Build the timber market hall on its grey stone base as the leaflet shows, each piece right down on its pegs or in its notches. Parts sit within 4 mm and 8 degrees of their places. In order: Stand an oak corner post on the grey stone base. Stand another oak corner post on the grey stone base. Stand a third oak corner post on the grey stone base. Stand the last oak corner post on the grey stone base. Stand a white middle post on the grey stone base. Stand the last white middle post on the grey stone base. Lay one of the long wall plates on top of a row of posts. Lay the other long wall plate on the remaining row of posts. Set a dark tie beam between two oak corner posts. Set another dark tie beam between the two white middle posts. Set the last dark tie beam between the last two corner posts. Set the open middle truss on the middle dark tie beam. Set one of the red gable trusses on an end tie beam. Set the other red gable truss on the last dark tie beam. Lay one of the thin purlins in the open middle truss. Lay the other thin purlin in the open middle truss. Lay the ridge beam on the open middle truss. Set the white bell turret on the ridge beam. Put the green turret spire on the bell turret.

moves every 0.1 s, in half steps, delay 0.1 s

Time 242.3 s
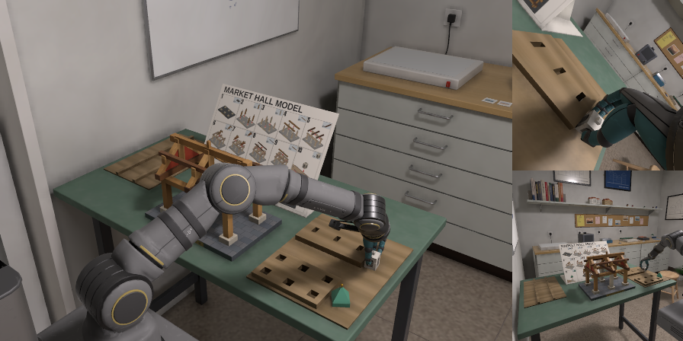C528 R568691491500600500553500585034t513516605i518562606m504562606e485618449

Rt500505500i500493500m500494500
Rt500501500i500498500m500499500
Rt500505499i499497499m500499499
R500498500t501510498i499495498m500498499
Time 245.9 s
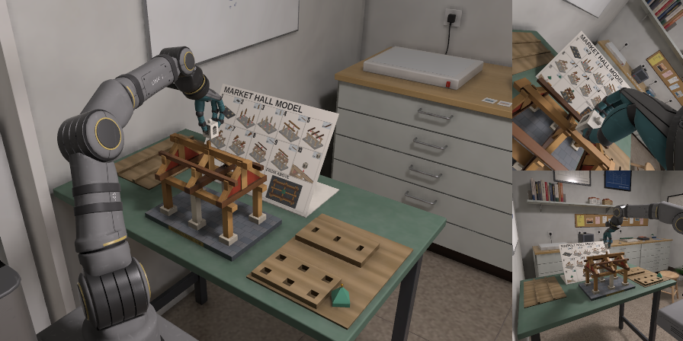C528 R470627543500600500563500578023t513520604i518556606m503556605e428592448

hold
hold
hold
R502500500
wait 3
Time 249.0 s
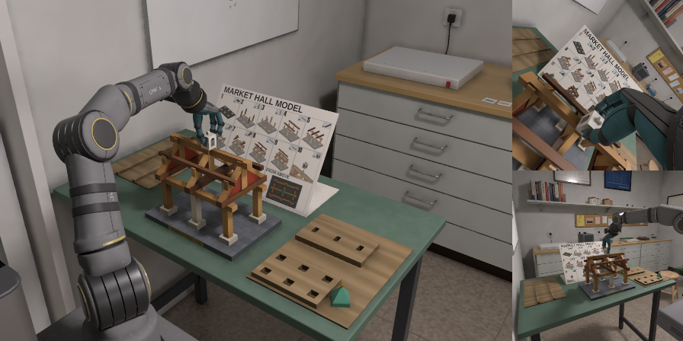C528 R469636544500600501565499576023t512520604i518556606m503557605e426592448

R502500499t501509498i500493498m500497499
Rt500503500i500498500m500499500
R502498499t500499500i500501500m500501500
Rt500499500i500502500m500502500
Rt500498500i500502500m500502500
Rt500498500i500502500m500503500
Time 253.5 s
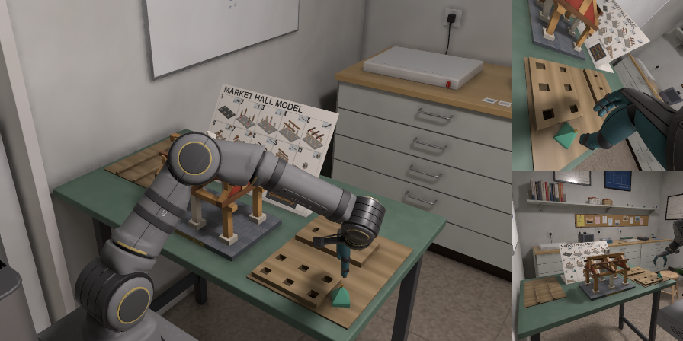C528 R545675462500600500508500600044t513511605i518568605m503568606e472600443

R506536493498500500500
hold
R500506500
hold
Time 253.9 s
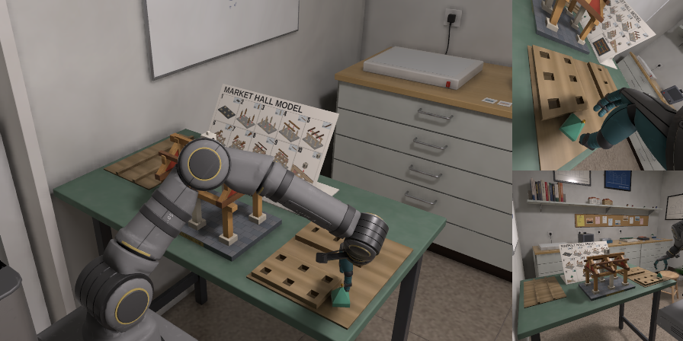C528 R546681460500600500508500600044t513511605i518568605m503568606e476603444

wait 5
R500500502
hold
hold
R500512502
R500528502
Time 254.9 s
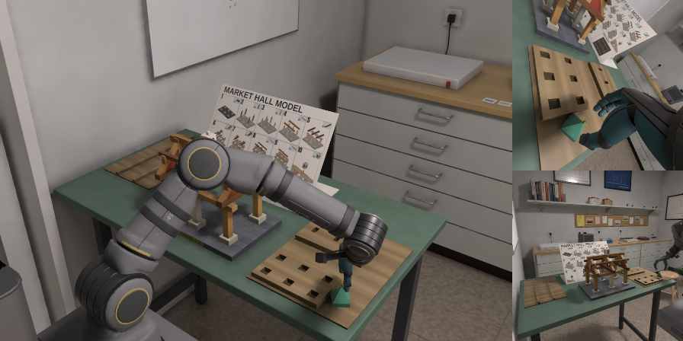C528 R546681460500600500508500600044t513511605i518568605m503568606e476603444

R501548502
R501560502
R501560502
R500554500
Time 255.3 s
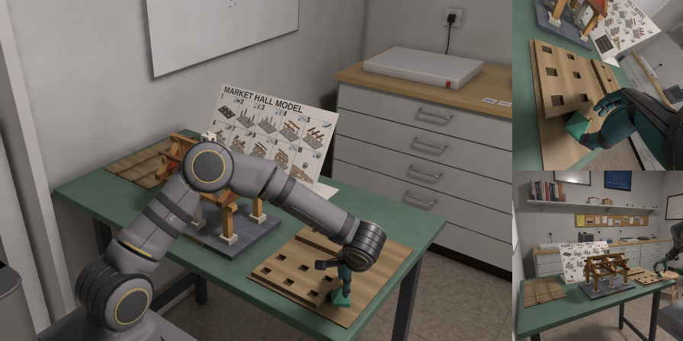C528 R546687461500600500508500600044t513511605i518568605m503568606e478605445

R502540500
R500526500
hold
R500506500
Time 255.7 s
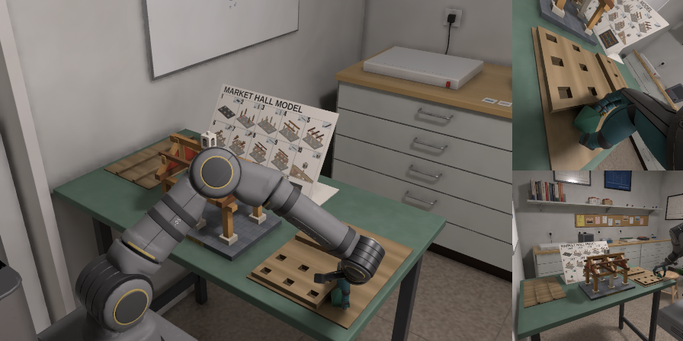C528 R546694461500600500508500600044t513511605i518568605m503568606e480608445

hold
hold
hold
hold
R502500500502498500500t500505500i500495501m500494500
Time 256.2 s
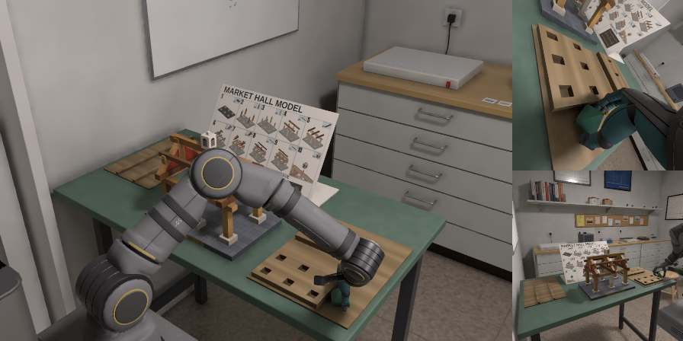C528 R546695461500600500508500600044t513511605i518568605m503568606e481609446

hold
R502502499t500505500i500495500m500494500
Rt500504500i500494500m500494500
Rt500499500i500494500m500499500
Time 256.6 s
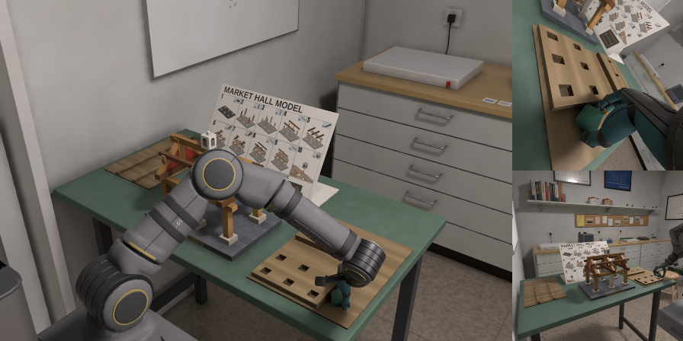C528 R546695461500600501507499600036t513515605i518563606m503563606e481609445

Rt500503499i499497499m500498499
Rt500509499i499496499m500497499
R500498500t501513498i499495499m500496499
R500484500i500494499e493496504
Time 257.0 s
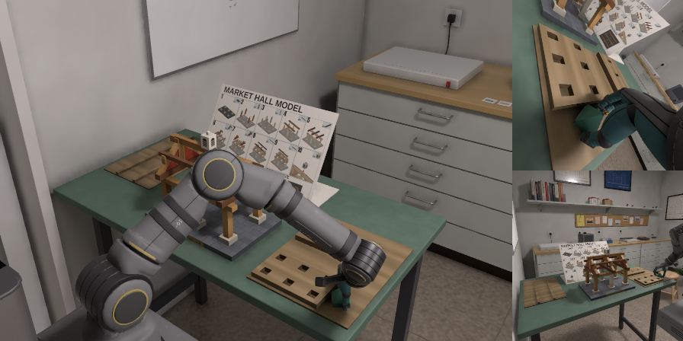C528 R546695461500600501507499600034t513515605i518562605m503562605e481609445

R500468500t501512498i500492499m500495499e487488503
R500438500e478476498
R500410500e469464492
R494384507
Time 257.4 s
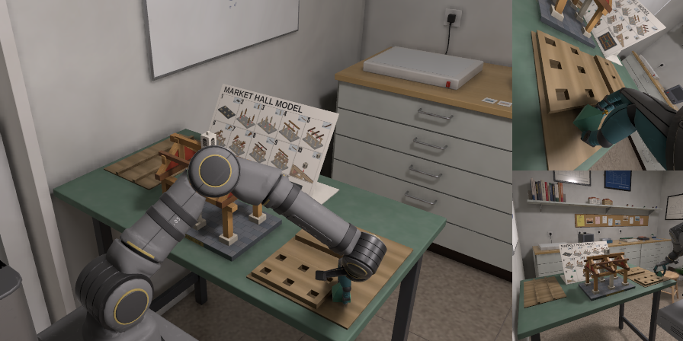C528 R546690461500600500507500600033t513516604i518562606m503562606e480608445

R486368515
R469364531500504500500
R453368548500508500500
R436382566500514500500
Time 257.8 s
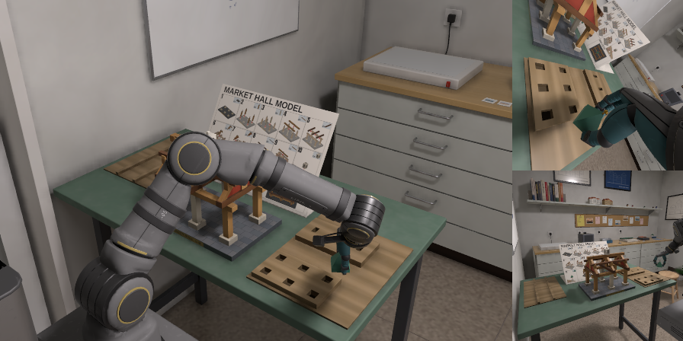C528 R544670464500600500508500600033t513516605i518562606m503562606e472600443

R424398580500518500500e399442474
R415414592500522502500
R409426599500524502500
R404438601501526502500
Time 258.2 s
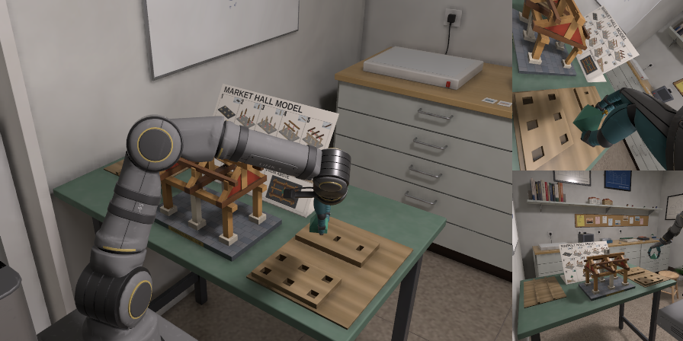C528 R532654476501600500518500598033t513516605i518562606m503562606e457590439

R402444603502524500500
R401448605502524500500
R401450607502524500500
R400452609502526500500
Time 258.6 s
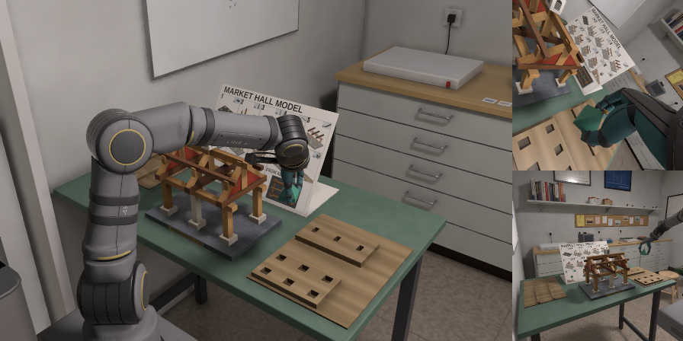C528 R518646490500600500529500596033t513516605i518562606m503562606e445584429

R400450609502526500500
R400450609502526500500
R400450609502526500500
R400450609502526500500e463506546
